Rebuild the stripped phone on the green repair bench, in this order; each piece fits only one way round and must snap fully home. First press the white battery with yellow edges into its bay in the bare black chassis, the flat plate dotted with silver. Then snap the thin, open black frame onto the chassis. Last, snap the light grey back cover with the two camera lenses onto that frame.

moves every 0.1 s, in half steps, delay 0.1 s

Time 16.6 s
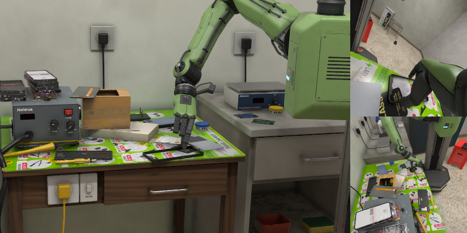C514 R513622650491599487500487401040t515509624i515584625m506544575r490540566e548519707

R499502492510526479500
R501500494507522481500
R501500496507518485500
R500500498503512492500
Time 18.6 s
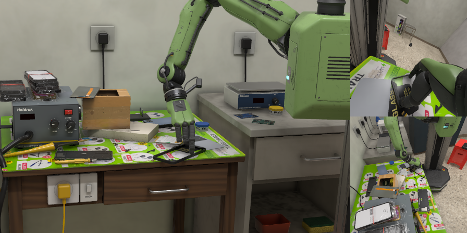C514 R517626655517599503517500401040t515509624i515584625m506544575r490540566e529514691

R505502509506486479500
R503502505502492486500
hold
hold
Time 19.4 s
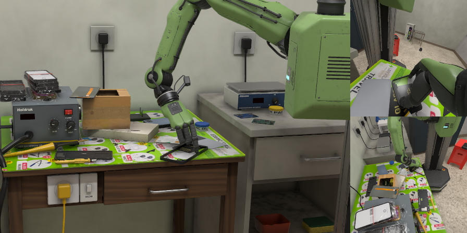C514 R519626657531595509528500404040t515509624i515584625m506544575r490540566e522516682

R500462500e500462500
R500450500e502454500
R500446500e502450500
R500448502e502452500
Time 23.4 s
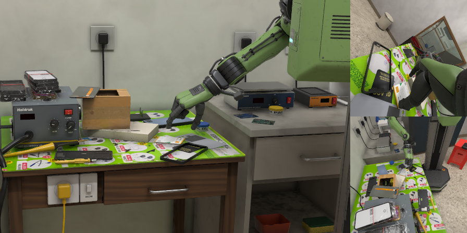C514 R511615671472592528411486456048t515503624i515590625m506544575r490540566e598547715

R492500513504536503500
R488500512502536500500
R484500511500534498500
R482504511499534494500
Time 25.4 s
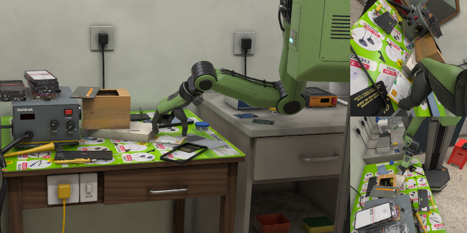C514 R502623677507595532402500522048t515503624i515590625m506544575r490540566e592592680

R502512500
R500504500500500500500
R500502500
Rt501500500
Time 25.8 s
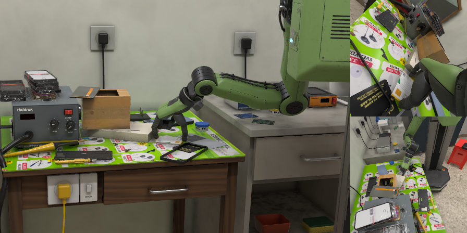C514 R503626677506595530402500522048t514503624i515590625m506544575r490540566e593593679

Ri500500501
hold
Rt501505500i500494500
Rt501506500i501490500
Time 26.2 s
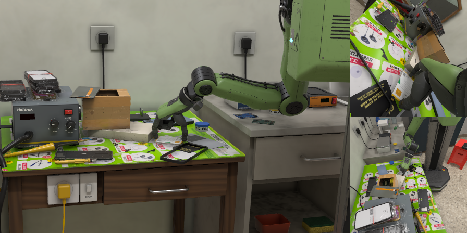C514 R503626677507595530402500522048t514503624i515590626m506544575r490540566e593593679

hold
Rt501506500i501495500
Ri501495500
Rt501506500
Ri500494500
Rt501506500
Ri500499500
Rt501504500i501496500
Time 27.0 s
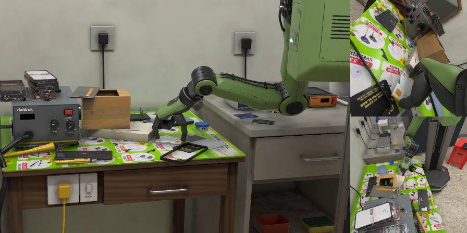C514 R503626677507595530402500522043t514507624i514587625m506544575r490540566e593593679

Rt501511500i501489500m500500498r500500498
Rt502518499i502482499m500500497r500500497
Rt502520499i502480499
Rm500500497r500500497
Rm500500497r500500497
Rm500500497
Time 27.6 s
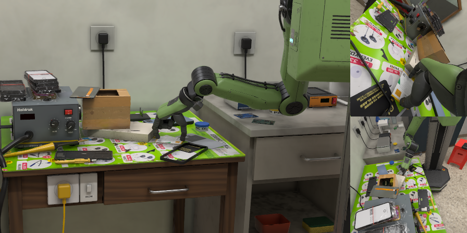C514 R503626677506595530402500522041t514508624i515585625m506544571r490540562e593593679

Rm500500497r500500497
R500502500500498500500
R500500500504492499500m500500497r500501497
R500496498509484497500
R500496498513476498500m500500497r500501498
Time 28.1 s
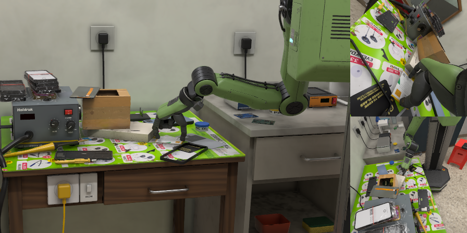C514 R502626677506595532402500519041t514508624i515585626m506544567r490540559e593593679

R502500498516470499500
R502502498516468499500t501503500i500498500m500501498r500501499
R502502498516468501500t500500501i500501500m500501498
R502502498516468503500t500496501i500505501r500501499
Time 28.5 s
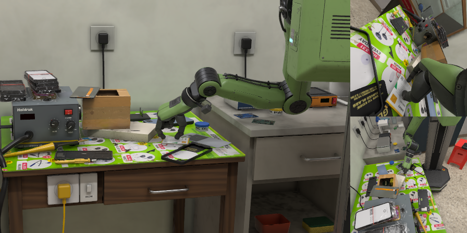C514 R503625677501591541400500502014t516526623i516567624m507544564r490541557e596592680

R504502499516468503500t500495500i500505500r500501500
R504502499518468503500t500494500i499506500m500500502r500500501
R502502498515468505500t500490501i499508501m500499511r500498510
R502504498515470505500t500491501i499507501
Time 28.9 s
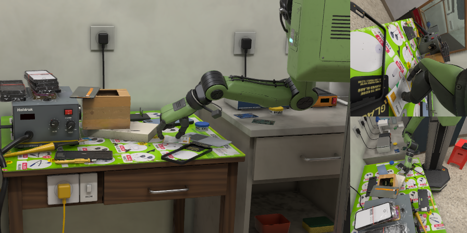C514 R503625677488585551402500478021t515522624i516572625m507545563r490543556e601589683

R504502501510482504500t500494500m500499508r500498507
R502502500t500497500r500500502
Rm500500501
R500500500500500500500
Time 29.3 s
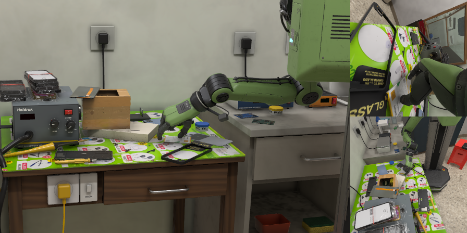C514 R503625677477580555408500462033t515513624i515580626m507543574r490540566e605586686

Rt501498500i500503500
hold
R500498500t501497500
R500496500
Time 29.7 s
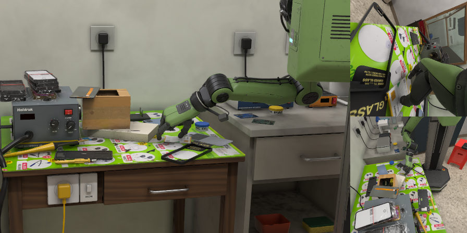C514 R503625677477580555408500462036t515512624i515582626m507543574r490540566e605586686

R500494500t501499500
R500494500
R500492500t500501500
R500486500502500500500
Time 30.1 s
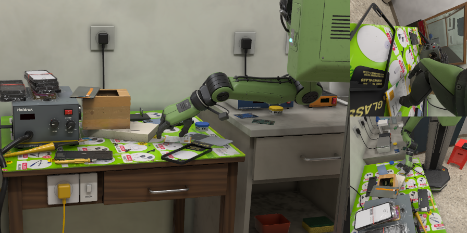C514 R503624677477580555408500462037t516511624i515582626m507543574r490540566e604585687

R500482500
R498486498
hold
hold
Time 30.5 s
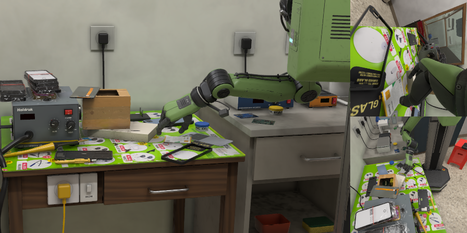C514 R503621677477579556408500462037t515511624i515582626m507543574r490540566e604585688

hold
R512502500494510499500t500491500i500509500
R523504498489518496500t500483500i500517500
R527504497487518496500t500483500
R523504496489516496500i500509499
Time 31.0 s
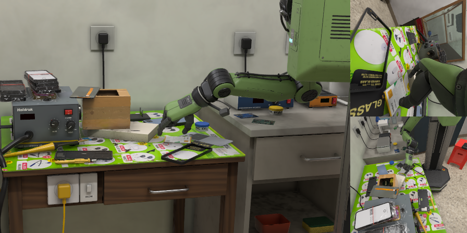C514 R505622677481582554405500468048t515504625i515591626m507543574r490540566e604584688

R514502498
hold
R500500498500500500500
hold
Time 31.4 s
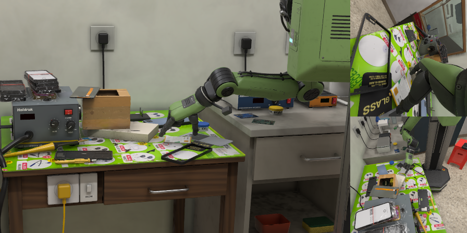C514 R509622676487585551403500475063t515493624i515600625m507543574r490540566e606583689

hold
R500506500
R500514500498500500500t500504500i500496500
R500520500t500504501i500495501m500500499
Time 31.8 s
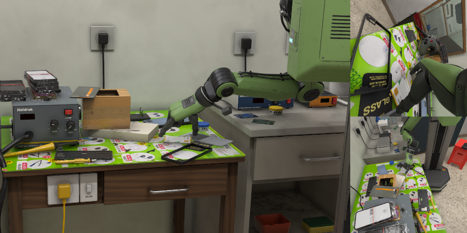C514 R509623676487585551403500475064t515493624i515600625m507543574r490540566e606584688

R498518500500498500500t500503500i500497500m499500500
R494512499504492501500t500503501i500497501
R490504498508484503500t500505501i500495501m500500497r500500497
R490502500510480504500
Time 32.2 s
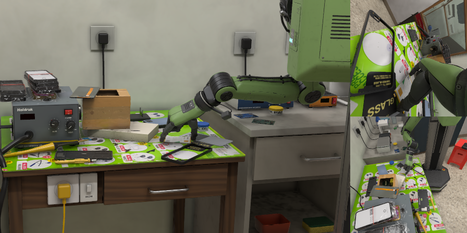C514 R508626676486585550404500472058t515496625i515596626m506543574r490540566e606585687

R492504501511478504500r500500497
R496504499511478504500m500500497r500500497
R500504500509476506500m500500497
R502504500509476506500m500500497r500501498
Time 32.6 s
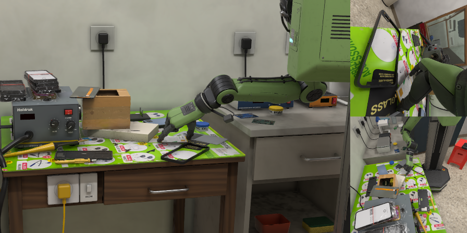C514 R506626676475580554409500458056t515497625i514594626m506544570r490540562e608583688

R504504501509476506500m500500497r500501498
R504504501509476506500
R504504501509476506500
R506504503507476505500
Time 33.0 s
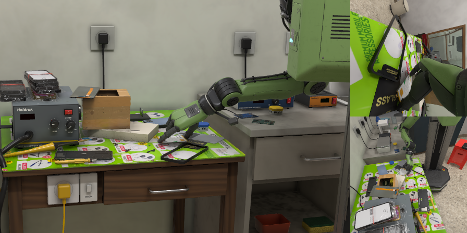C514 R506627676461575554419499442056t514497625i514594626m506544567r490541559e610578693

R506504503505476505500
R506504503505476505500
R505504505505476505500
R505504505506476503500
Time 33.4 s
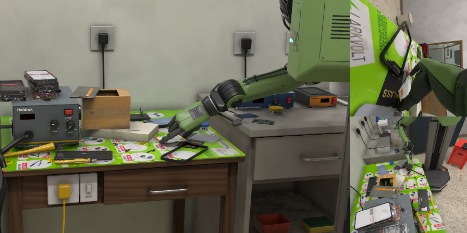C514 R506627676449570549430499428056t514498625i514594626m506544566r490541559e611571698

R505502505506480503500
R504502503502488502500
hold
hold
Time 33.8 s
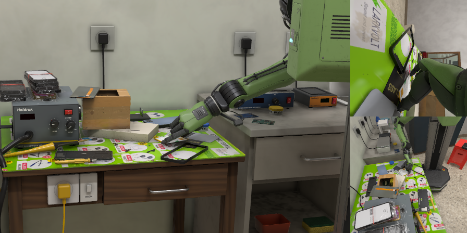C514 R506627677440567544441500419056t514498625i514595626m506544566r490541559e610566703

hold
hold
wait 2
R503502496502500500500
R502502490
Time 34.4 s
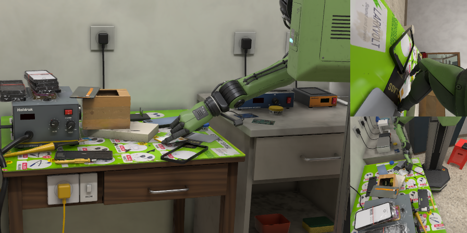C514 R506627677440567543441499419056t514498625i514595626m506544566r490541559e610565703

R500502488502502502500
R500502488502502502500
R500502486502502502500
R500502488502502500500
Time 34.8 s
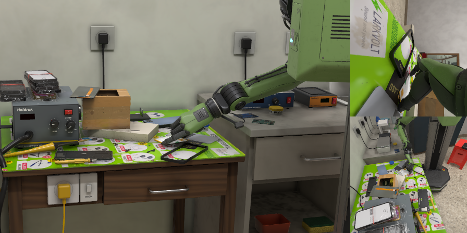C514 R506627674439565545441500419056t514498625i514594626m506544566r490541559e612569700

R501502492502502500500
hold
hold
hold
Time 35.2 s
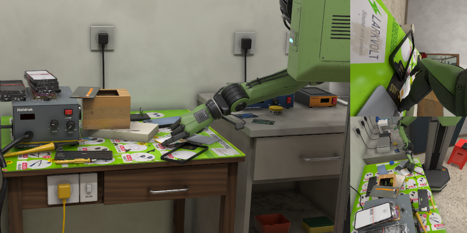C514 R506627672439564546440500420056t514498625i514594626m506544566r490541559e614572697

Ri501498500
R500500502t501501500i501499500
R500498502t500499500i500501500
R500494500498500498500
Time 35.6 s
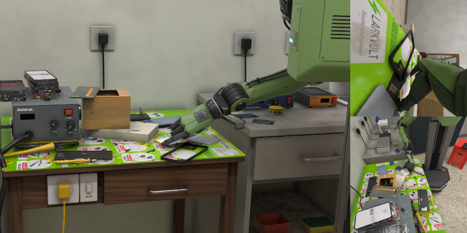C514 R506627672439564546440500420057t514497625i514595626m506544566r490541559e614572697

R502486500
R500480500499500496500i500501500m500500501r500500501
R500486500t500498500i500503500m500500504r500499504
R500494500t501498499i501504499m500500506r500499505
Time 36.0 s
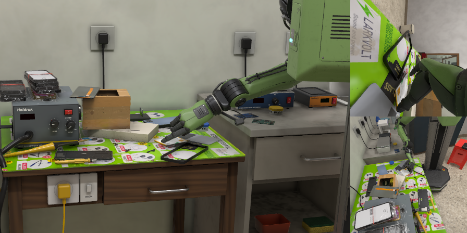C514 R507624673440566545440500420058t514496625i514596626m506544566r490541559e612569700

Rt501498499m500500506r500499505
Rm500500504
Rt500498500r500500502
Rt500501500i500499500m500500501
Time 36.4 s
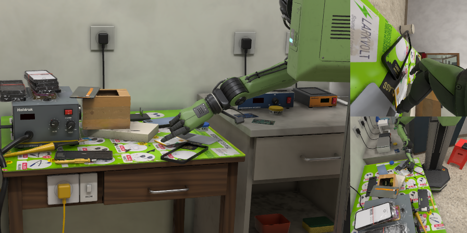C514 R507624673440566545440501420062t515494624i515599625m506543573r490540565e611568701

R492494497496504501500i500498500m500500501
R481486491489512504500
R472478487481518507500
R466474484476522508500
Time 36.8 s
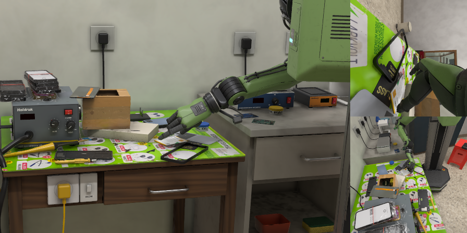C514 R504622671442568545436495424060t515496624i515597625m506543574r490540566e611570700

R464474484474524508500
R462474483472524507500
R464478486472524507500
R466484486473524505500
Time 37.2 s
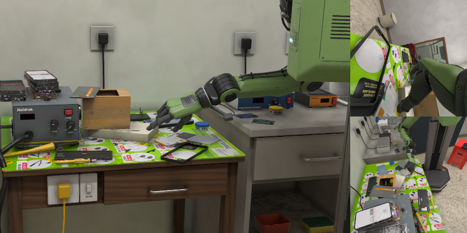C514 R497617668445573541425479437060t515496624i515597625m506543574r490540566e608578694

R466490486471524505500
R464490486471524505500
R464492486471522503500
R464494488471522503500
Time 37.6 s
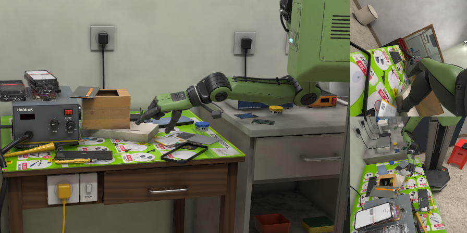C514 R489614665450580533416463460060t515496624i515597625m506543574r490540566e603587686

R464496486471522503500
R462496485469522501500
R462496485469522501500
R462496483469520501500
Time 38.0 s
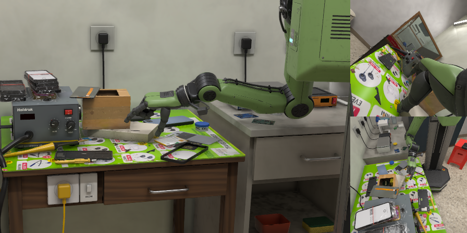C514 R482614661453586522412456484060t515496624i515597625m506543574r490540566e596594676

R460498483469520501500
R460500483470520499500
R460502483470520499500
R459500481468518498500
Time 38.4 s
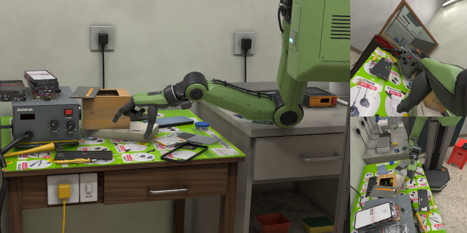C514 R474614657456589510411455505060t515496624i515597625m506543574r490540566e588599668

R459500479468518498500
R459502479468518496500
R459504479468518495500
R459506479468518495500
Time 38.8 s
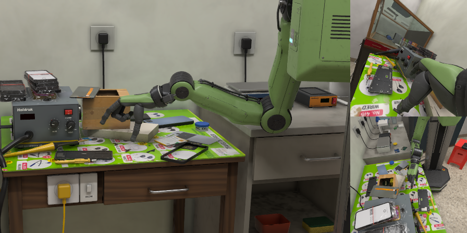C514 R465614652458590495412460527060t515496624i515597625m506543574r490540566e578601659

R459506477468518496500
R459508477468518496500
R462508475468518495500
R462510473469518493500
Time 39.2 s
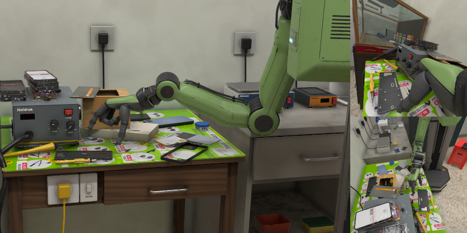C514 R456615647459589479416472547060t515496624i515597625m506543574r490540566e568601653

R462512473469518493500
R462514471469518493500
R466516474473516493500
R471516479477514494500
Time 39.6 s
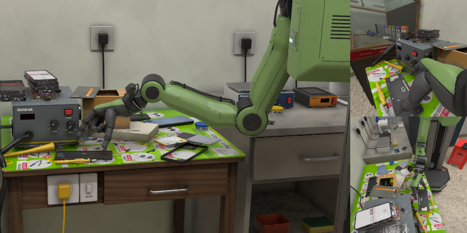C514 R448618640460584464423490563060t515496624i515597625m506543574r490540566e559600646

R484510487484510497500
hold
R500500500
hold
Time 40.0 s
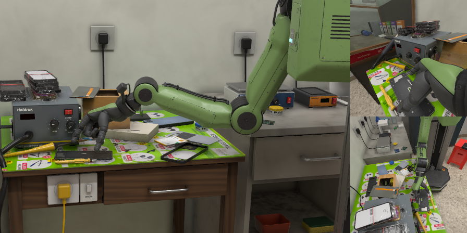C514 R444620636459580457428500569060t515496624i515597625m506543574r490540566e555599643

hold
R498510498500500502500
R497526495497500506500
R497530495
R498524498
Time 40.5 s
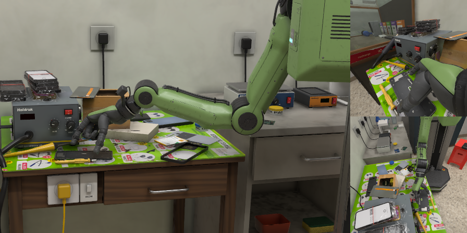C514 R444623636458579456427499569060t515496624i515597625m506543574r490540566e556599643

R500514500
hold
hold
Rt500505500i500494500
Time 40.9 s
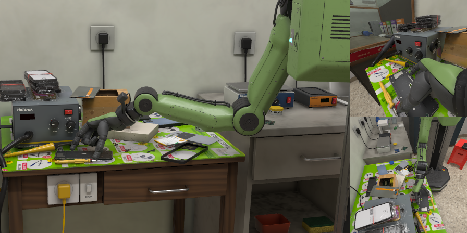C514 R444626636457579456427499569060t515496624i515598625m506543574r490540566e556599643

hold
Rt500505500i500494500
Rt500506500
Ri500493501m500500499
Rt499507501i500492501m500500497r500500497
hold
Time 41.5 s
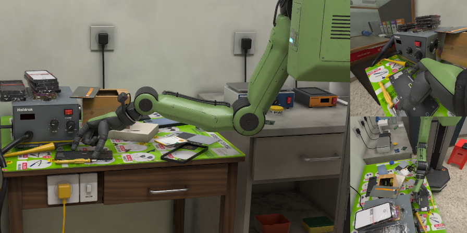C514 R444626636457579456427499569053t516500624i515593625m506543574r490540566e556599643

R500502498m500500497r500500497
Rm500500497r500500497
R500502498500500500500m500500497
Rm500500497r500501497
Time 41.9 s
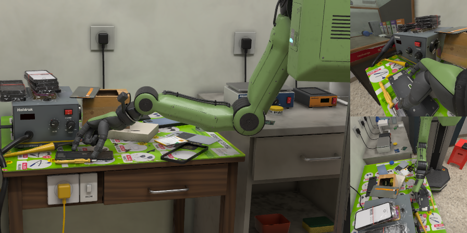C514 R444626636457579456427499569049t516503625i515590626m506543570r490540562e556599643

R500502500502498498500m500500497
R498502502509494493500m500501498
R497502504517488487500r500501499
R497500504519486485500
